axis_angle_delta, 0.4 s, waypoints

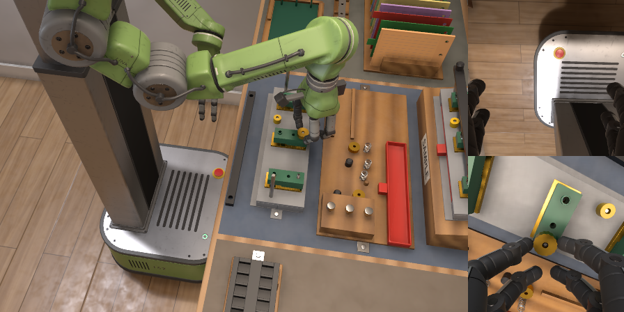R 416 -120 892, 0 0 -100, -44 90 0, 25, tips 18 -21 147, 18 20 146, -18 12 147, -18 -12 147. L 126 179 602, 0 0 -100, 0 -100 0, 126, tips 18 74 147, 18 -74 147, -18 -74 147, -18 74 147. Base. Camera 357 -750 1692, -10 55 -83, 99 17 -1

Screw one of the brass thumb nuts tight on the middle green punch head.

right position: 0.0 0.0 0.0; rotation: 0.20 -0.06 -0.98 0.1; gripper: 0.2; thumb: 0.0 3.2 -1.6; index: 0.0 -4.2 -2.5; middle: 0.0 -4.1 -2.7; ring: 0.0 4.1 -2.7
left position: 0.0 0.0 -0.1
base: 0.0 0.0 0.0
